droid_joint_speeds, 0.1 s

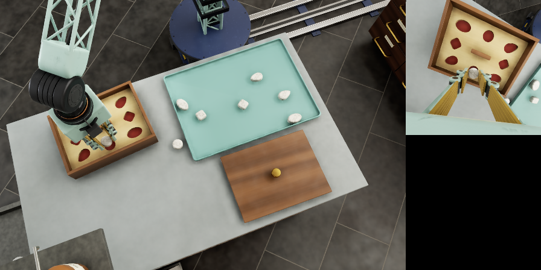R joints 41 57 64 0 58 -62, 776 -657 101, 0 0 -100, -34 94 0, 33. Torso joints 155. Camera 1200 -471 1083, -31 10 -94, 35 94 -2

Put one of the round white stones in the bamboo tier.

[0.00, 0.05, 0.04, 0.00, -0.09, 0.00, 0.84, 0.000]
